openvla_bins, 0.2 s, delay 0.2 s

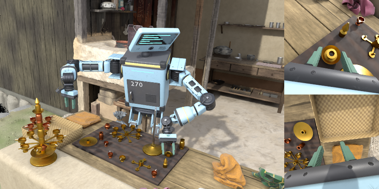R -506 82 1640, -4 94 34, -89 -19 41, 50. L 168 374 1483, 0 89 -45, -100 -2 -5, 55. Base. Camera 900, 5 -94 -34

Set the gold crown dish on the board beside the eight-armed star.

128 128 128 128 128 128 117 120 109 154 128 128 128 105 128 128 128
